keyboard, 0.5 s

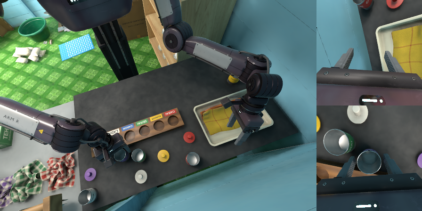R -218 641 62, 16 96 -23, -82 0 -58, 68. L 243 550 130, -13 89 -43, 1 44 90, 75. Base. Camera 693, -7 91 42, 100 8 0

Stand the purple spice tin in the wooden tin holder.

R> f3 x24
